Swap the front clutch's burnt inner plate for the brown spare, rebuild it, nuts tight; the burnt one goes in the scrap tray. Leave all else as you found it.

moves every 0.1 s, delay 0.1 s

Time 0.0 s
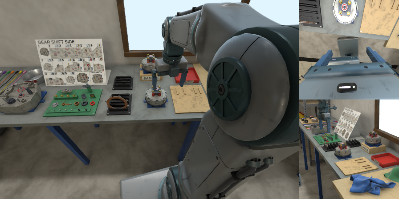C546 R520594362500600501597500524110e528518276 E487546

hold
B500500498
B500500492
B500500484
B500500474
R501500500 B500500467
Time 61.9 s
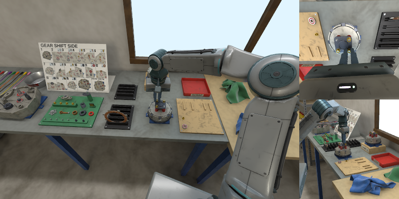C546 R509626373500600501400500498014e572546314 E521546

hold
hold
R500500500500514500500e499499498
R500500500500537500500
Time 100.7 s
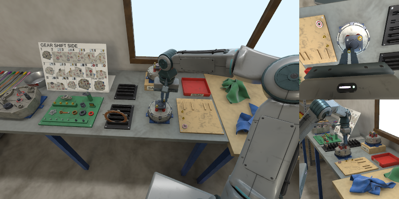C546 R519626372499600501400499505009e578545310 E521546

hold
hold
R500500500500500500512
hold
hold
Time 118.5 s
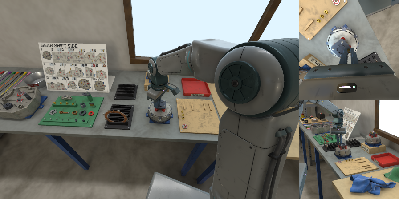C546 R509626364500600501443501418009e539527291 E521546

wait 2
R500500501500477500500
R500500501500453500500
R500500501500443500500
R500500500500443500500
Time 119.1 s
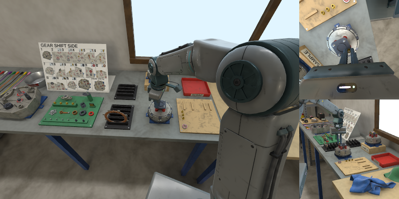C546 R509626364500600501483501401009e541527292 E521546

R500500500500443500500
R500500500500443500500
R500500500500443500500
R500500500500443500500
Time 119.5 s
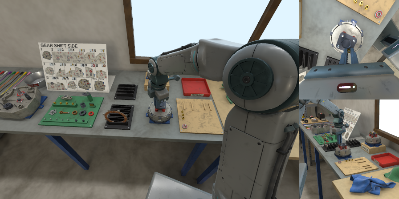C546 R509626364500600501562501422009e545528293 E521546

R500500500500443500500e513503505
R501500500501442500500
R501500500501442500500
R501500500500443500500
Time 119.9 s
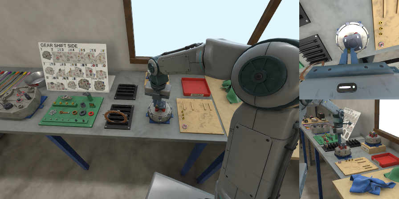C546 R509626364499600501600501496009e550529295 E521546

R501500500500443499500
R501500500500443499500e515505507
R501500500500443500500
R501500500500443500500
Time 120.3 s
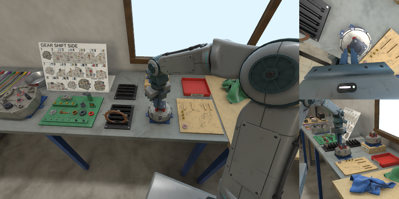C546 R509626364500600501569500572009e556531298 E521546

R501500500500443500500
R501500500501443500500
R501500500501443500500e520510511
R501500500500443499500
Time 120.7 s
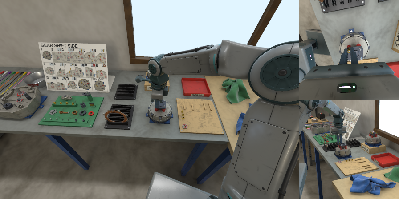C546 R509626364499600501491499600009e564535302 E521546

R501500500500443499500
R501500500500443500500
R501500500500443500500
R501500500501445500500e521519514
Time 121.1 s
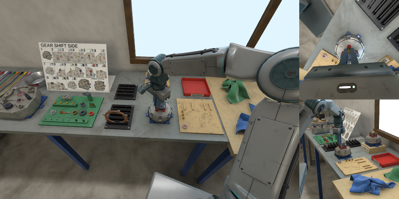C546 R509626364500600501419499559009e572541307 E521546

R501500500501452500500
R501500500500461500500
R501500501500477500500
hold
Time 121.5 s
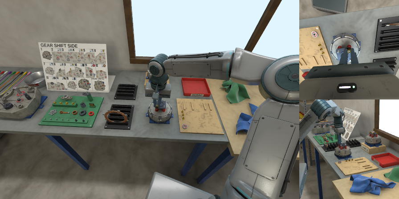C546 R509626364499600501400499498009e578547311 E521546

hold
hold
R501500501500501500512
hold
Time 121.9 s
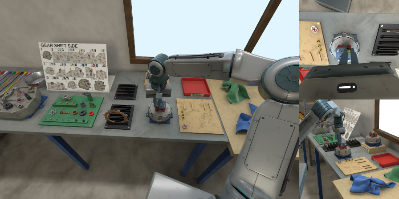C546 R509626364499600501400499495014e578547312 E521546

R500500500
hold
R499500499500513500500
R500501500500537500500
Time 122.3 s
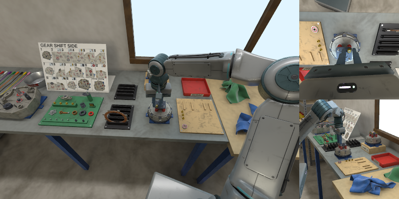C546 R509626364499600501400499503021e577546311 E521546

R499500499500554500500
R499500499500560500500
R500500500500560500500
R501500500500560500500e482487488
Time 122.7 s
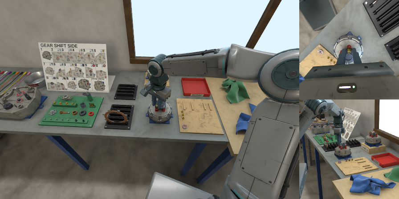C546 R509626364500600501435499576021e568538305 E521546

R501499500500560501500
R501499500500560501500
R500499500499560500500
R500500500499560500500
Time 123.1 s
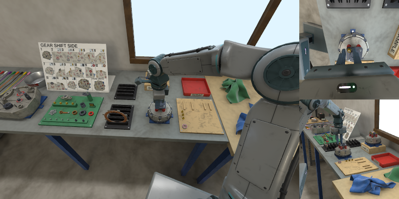C546 R509626364500600501519499598021e560533300 E521546

R500500500500560500500
R500500500500560500500
R500500500500560500500
R500500500500560500500e489496495
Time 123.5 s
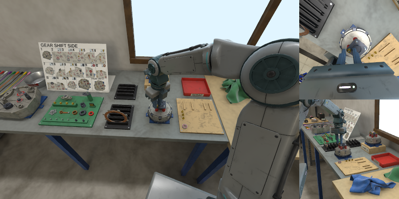C546 R509626364500600501589500546021e552530296 E521546

R500500500500560500500
R500500500500560501500
R500499500500560501500
R500499499500560500500
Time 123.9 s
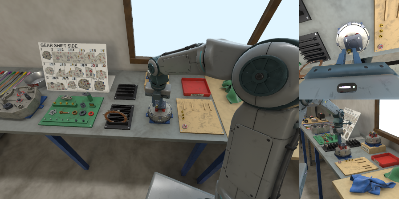C546 R509626364499600501592501460021e547528294 E521546

R501500500500560500500
R500500500500560500500
R500500500499560500500
R500500500500560501500
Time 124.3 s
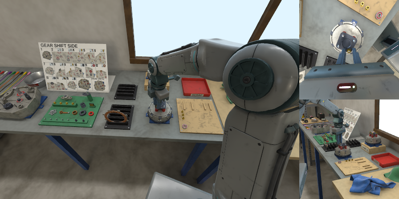C546 R509626364500600501526501403021e542528292 E521546

R500500500500556501500
R500500500500549500500
R500500501500535500479
R500500500500516500500
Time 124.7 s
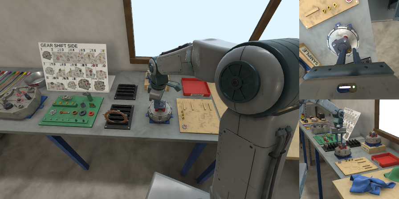C546 R509626364499600501457500410009e539527291 E521546

R501499500500504500500
hold
R501499500500486500500
R501499500500462500500e509501503
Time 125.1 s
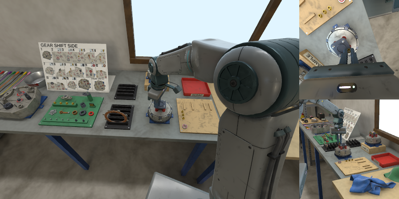C546 R509626364499600501461500408009e539527291 E521546

R501499500501446499500
R501499500501441500500
R501499500500440500500
R501499500500440500500
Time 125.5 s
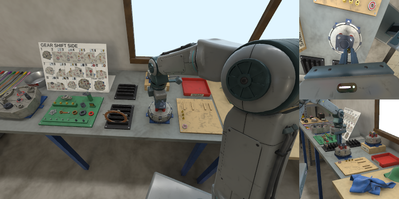C546 R509626364499600501542501409009e544528292 E521546

R501500500500440499500
R501500500501440499500
R501500500500440500500e514503506
R501500500500440500500
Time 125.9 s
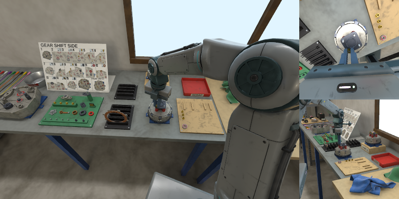C546 R509626364500600501597501476009e548529294 E521546

R501500500500440500500
R501500500501440500500
R501500500501440500500
R501500500500440499500e517506509
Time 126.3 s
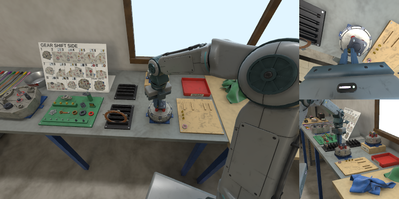C546 R509626364499600501580500561009e554530296 E521546

R501500500500440499500
R501500500500440500500
R500500500500440500500
R500500500501440500500
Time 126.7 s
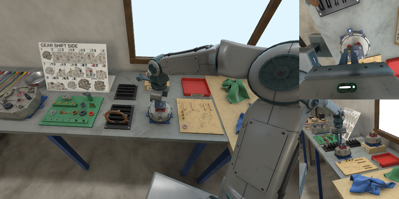C546 R509626364500600501503499600009e561534301 E521546

R500500500501440500500e521513512
R500500500500440500500
R501500500500440500500
R501500500500440500500
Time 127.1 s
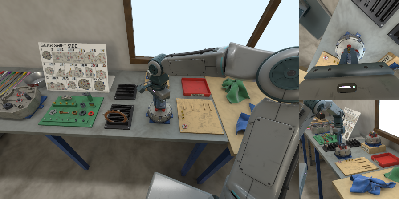C546 R509626364499600501424499565009e570539306 E521546

R501500500500443500500
R501500500501450500500
R501500500501465500500
R501500500500484500500
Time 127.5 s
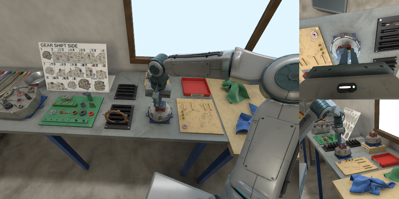C546 R509626364499600501400499499009e577545311 E521546

hold
hold
R501500500500501500512
hold
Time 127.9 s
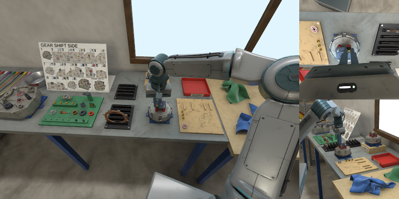C546 R509626364499600501400499495011e577546311 E521546

hold
R499500499
R499500499500504500500e500501501
R499500500500525500500
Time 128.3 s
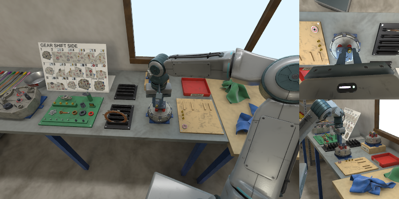C546 R509626364499600501400499498021e577546311 E521546

R500500500499547500500
R500500499500558500500
R500500500500560500500
R500500500500560500500
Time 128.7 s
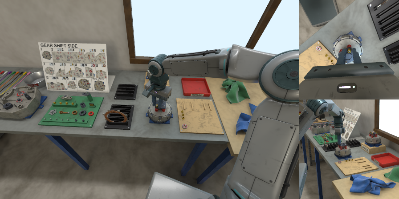C546 R509626364500600501427499569021e569538305 E521546

R500500500500560500500e482487489
R500499500500560500500
R500499500500560501500
R500500500500560501500
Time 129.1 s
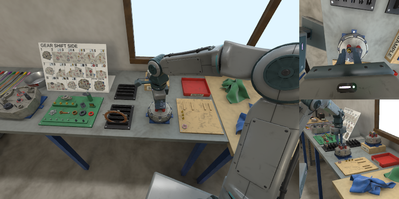C546 R509626364500600501508499600021e561533300 E521546

R501500500500560500500
R501500500499560500500
R500499500499560500500
R500500500500560500500
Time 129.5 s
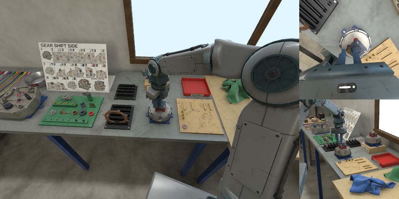C546 R509626364500600500583500556021e553530297 E521546

R500500500500560500500e489497494
R500500500500560500500
R500500500500560500500
R499499500500560501500
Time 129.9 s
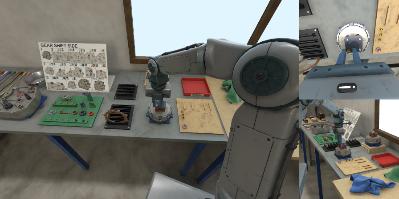C546 R509626364500600501596500470021e548529294 E521546

R500500500500560501500
R501500500500560500500
R500500499500560500500
R500500500500560500500
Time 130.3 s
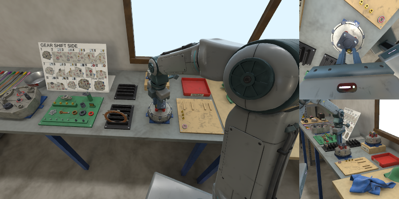C546 R509626364499600501537501407021e543528292 E521546

R500500500500558500500
R500500500500552500500
R500499500500544501479
R500499500500526500500
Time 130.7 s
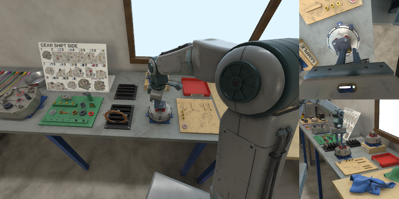C546 R509626364499600501461501408010e539527291 E521546

R500500501500509500500
hold
R500500501500496500500e505500502
R501500501500475500500
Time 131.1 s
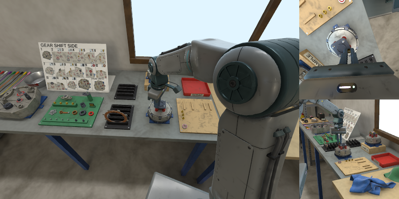C546 R509626364500600501455500410009e539527291 E521546

R501500501500452500500
R500500500501441500500
R500500500501439500500
R500500500500439500500
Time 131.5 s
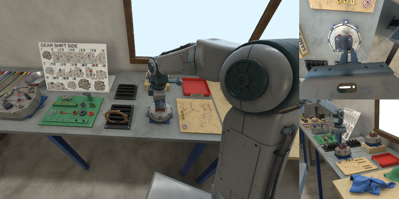C546 R509626364499600501532501405009e543528292 E521546

R500500500500440500500
R501500500500440500500
R501500500500440500500
R501500500500440500500e514503506
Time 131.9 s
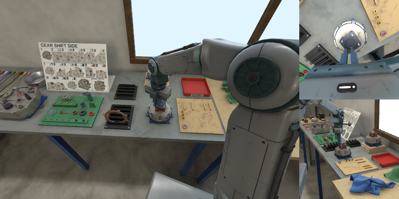C546 R509626364499600501594501465009e547528294 E521546

R501500500500440500500
R501500500501440500500
R501500500501440500500
R501500500500440499500
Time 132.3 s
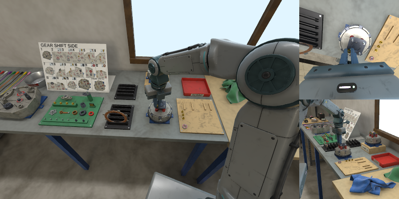C546 R509626364499600501586500551009e553530296 E521546

R501500500500440499500e517507509
R501500500501440500500
R501500500500439500500
R501500500500440500500
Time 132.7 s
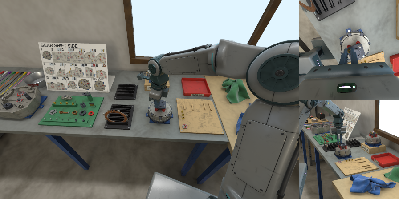C546 R509626364499600501513499599009e560533300 E521546

R501500500500440500500
R501500500501440500500e522513513
R501500500501440500500
R501501500501440500500
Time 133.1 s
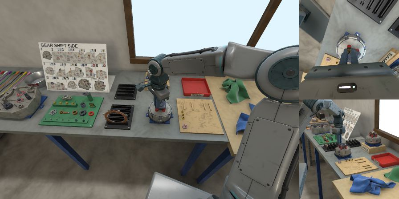C546 R509626364499600501431499573009e569538305 E521546

R501501500500441500500
R501500500500447499500
R501500500501457500500
R501500500501474500500
